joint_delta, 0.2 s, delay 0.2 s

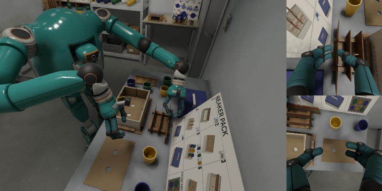R joints 74 62 -50 101 -108 83 -66, 560 -217 184, 37 9 -93, 47 -88 10, 53, tips 0 -36 133, 12 35 134, -12 35 134. L joints 77 25 -40 45 -100 69 -137, 664 40 91, 20 -53 -82, -94 -34 -1, 12, tips 0 16 145, 12 -14 147, -12 -14 147. Torso joints 474. Base. Camera 792 -453 645, -39 63 -67, 83 55 3

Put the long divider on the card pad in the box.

R500500500500500500500499t500499499i500500500 L474501495528495484512500t500500501i500500500m500500500
